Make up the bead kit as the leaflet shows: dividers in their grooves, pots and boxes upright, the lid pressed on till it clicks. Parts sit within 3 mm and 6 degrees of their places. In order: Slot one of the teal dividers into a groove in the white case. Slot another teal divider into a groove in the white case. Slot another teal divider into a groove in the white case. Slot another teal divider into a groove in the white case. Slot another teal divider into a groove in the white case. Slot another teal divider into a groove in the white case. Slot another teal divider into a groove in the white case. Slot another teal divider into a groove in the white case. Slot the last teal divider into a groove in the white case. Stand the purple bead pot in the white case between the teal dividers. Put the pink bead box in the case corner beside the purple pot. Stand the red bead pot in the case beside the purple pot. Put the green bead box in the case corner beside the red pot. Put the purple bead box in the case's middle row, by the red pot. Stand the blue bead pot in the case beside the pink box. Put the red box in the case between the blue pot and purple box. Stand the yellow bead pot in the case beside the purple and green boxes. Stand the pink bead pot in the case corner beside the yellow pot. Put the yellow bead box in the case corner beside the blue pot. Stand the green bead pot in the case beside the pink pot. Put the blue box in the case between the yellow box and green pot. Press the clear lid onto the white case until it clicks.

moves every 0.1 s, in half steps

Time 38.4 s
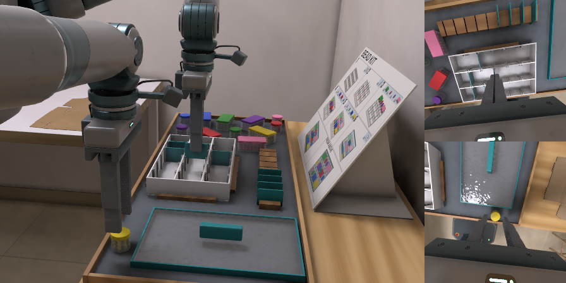C521 R466597415500600500490500401045e444518333 L494595489500600500491500400001e488493566

L498532500
L498530500
L498526502e507512493
L498518502
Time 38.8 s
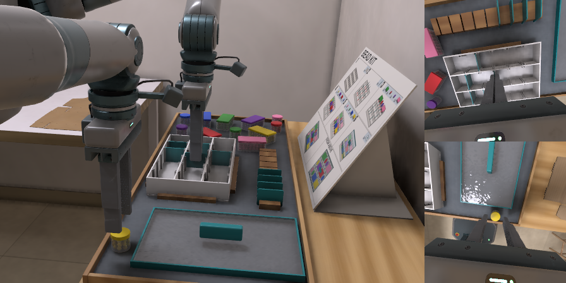C521 R466597415500600500490500401045e444518333 L494600489500600500490500400001e489496565

L498512500500500500515
L498504500
hold
hold
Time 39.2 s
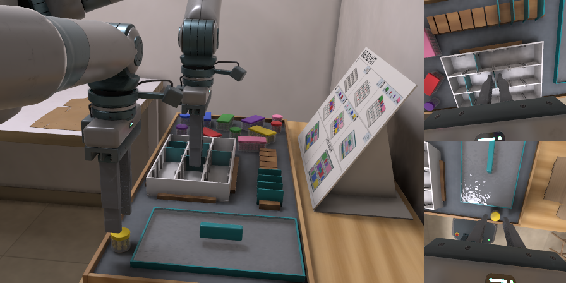C521 R466597415500600500490500401045e444518333 L494602489500600500491500400016e490496564

L498496502
L498482502
L500466500
L510456497
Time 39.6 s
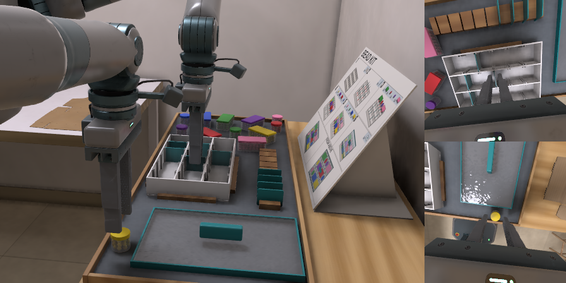C521 R466597415500600500490500401045e444518333 L494601489500600500490500400016e489495565

L527454492
L562464481
L597474472e513506467
L628486461e522520450
